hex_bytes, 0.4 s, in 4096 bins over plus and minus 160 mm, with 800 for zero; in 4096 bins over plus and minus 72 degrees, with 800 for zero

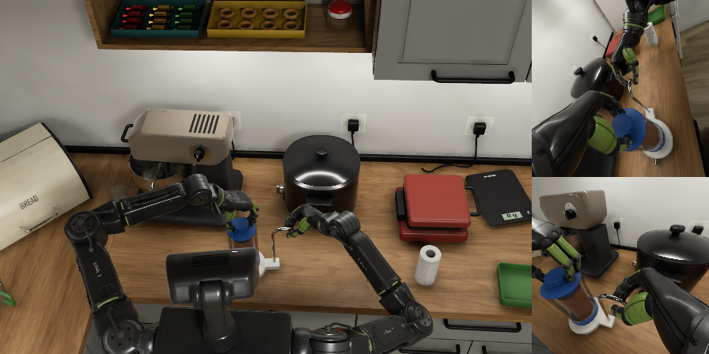R 5 1463 1125, -64 76 -3, -5 0 100, 10, tips 15 34 124, 23 60 125, 6 59 125, -10 40 66, -21 39 60. L -132 1421 1120, -1 100 0, -89 0 -46, 39, tips 15 -19 124, 23 -73 125, 6 -74 124, -10 -40 58, -21 -39 53. Camera 1637, -3 74 67, 100 4 0

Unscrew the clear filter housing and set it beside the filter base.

7FE8038018018007FFE588008008008008008008008008008008008008008008007FD8038007FC8053EDBE78008008008008008008008008008027F37EE7FA7EC7F1
